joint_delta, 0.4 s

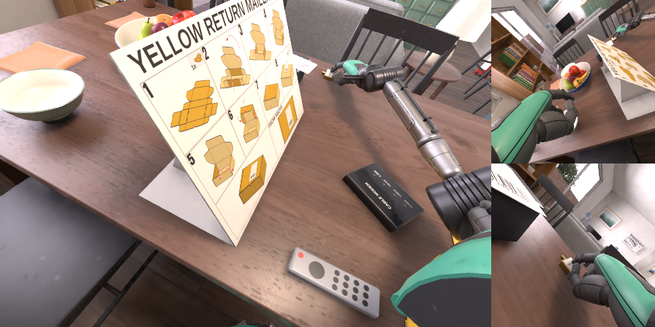R joints 49 58 -11 63 39 -35 12, 680 -656 750, 35 -26 -90, 84 -34 43, 0, tips 32 78 95, 29 110 122, 6 40 64, -10 38 59, -22 37 55. L joints 102 48 -30 124 90 -101 32, 443 125 1060, 11 -8 -99, -78 61 -14, 0, tips 33 -78 95, 29 -110 122, 5 -40 64, -10 -38 58, -22 -38 54. Torso joints 98. Base. Head -26 33. Camera 224 -39 1114, 53 -37 -77, -41 -90 15

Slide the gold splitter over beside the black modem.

R500493497489498511497501t500500500m500500500r500500500l501500500 L500499499499499500500500t500500500m500500500r500500501l500500500 B500500500
